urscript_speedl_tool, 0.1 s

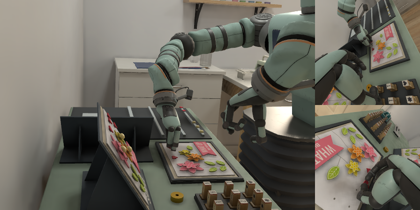R 53 335 809, 0 100 0, 15 0 -99, 3, tips 15 27 91, 15 49 91, 6 37 58. L 169 218 594, 0 100 0, 61 0 -79, 25, tips 13 -13 91, 13 -65 92, 6 -36 63. Base. Camera 1152, 1 26 97, 100 -5 0

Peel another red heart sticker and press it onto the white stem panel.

speedl(in_tool([0.001, -0.010, 0.004, 0.01, 0.01, 0.65]), a=5) # right
rq_move(251) # right
set_thumb([0.000, 0.000, 0.000]) # right
set_index([0.000, 0.000, 0.000]) # right
set_middle([0.000, 0.000, 0.000]) # right
speedl(in_tool([0.000, 0.000, 0.000, 0.00, 0.00, 0.00]), a=5) # left
rq_move(174) # left
set_thumb([0.000, 0.000, 0.000]) # left
set_index([0.000, 0.000, 0.000]) # left
set_middle([0.000, 0.000, 0.000]) # left
set_base([0.000, 0.000, 0.00])
